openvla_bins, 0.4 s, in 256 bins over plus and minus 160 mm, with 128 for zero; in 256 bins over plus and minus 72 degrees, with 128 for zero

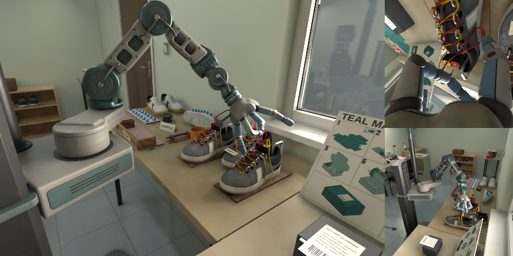R 249 33 758, 61 79 -8, 51 -31 81, 0, tips 0 -9 127, 97 0 155, 0 8 127, -97 0 156. Base. Camera 456, 0 -94 -35

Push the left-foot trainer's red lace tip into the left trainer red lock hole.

126 130 128 127 127 127 0 128 126 130 129 128 128 128 131 130 127 128 128 128 128 128
